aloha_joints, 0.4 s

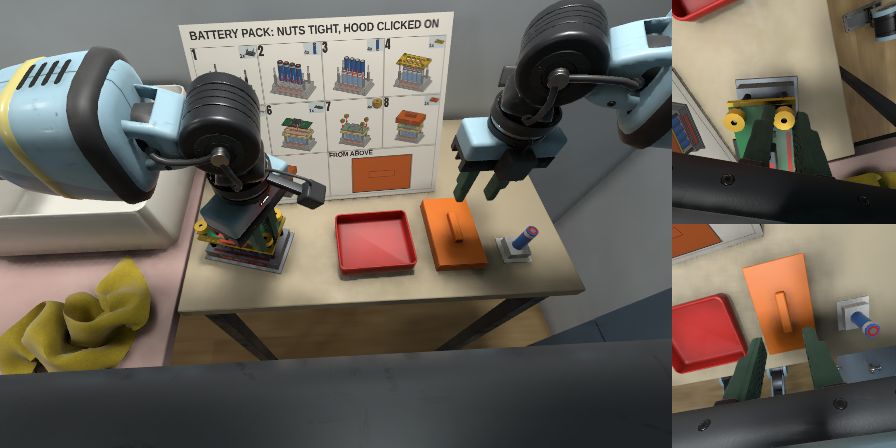R joints 122 50 -97 115 -89 86 64, 462 -227 931, 1 0 -100, 1 -100 0, 36. L joints 113 30 -94 115 -95 87 -37, 423 92 893, 0 1 -100, -85 53 0, 19. Torso joints 408. Base. Head -3 58. Camera 182 -3 1300, 53 -3 -84, -5 -100 0
[1.980, 0.526, -1.632, 2.006, -1.653, 1.515, -0.644, 0.17, 2.135, 0.875, -1.700, 2.000, -1.546, 1.496, 1.108, 0.33, 0.408, 0.000, 0.000, 0.000, -0.050, 1.006]

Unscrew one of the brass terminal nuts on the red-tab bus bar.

[1.954, 0.528, -1.606, 2.007, -1.670, 1.535, 0.282, 0.10, 2.134, 0.874, -1.700, 1.999, -1.547, 1.496, 1.107, 0.33, 0.408, 0.000, 0.000, 0.000, -0.050, 1.004]
